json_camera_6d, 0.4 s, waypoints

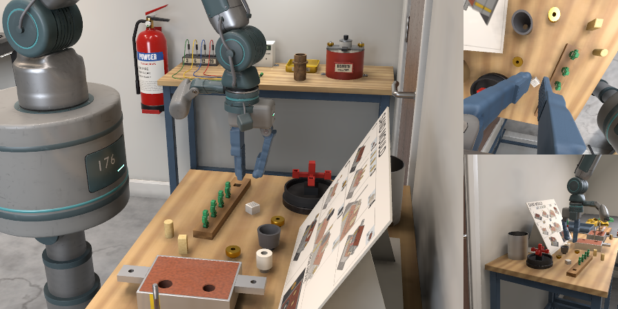R 25 35 1154, 3 92 38, -97 -7 24, 19. Camera 582, -3 -92 -38
{"arm": {"position": [0.025, 0.035, 1.154], "rotation": [-0.248, 0.379, -0.891, -0.968, -0.069, 0.240], "gripper": 0.019}}

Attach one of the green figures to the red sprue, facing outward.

{"arm": {"position": [-0.061, 0.091, 1.123], "rotation": [-0.307, 0.371, -0.877, -0.951, -0.094, 0.294], "gripper": 0.019}}
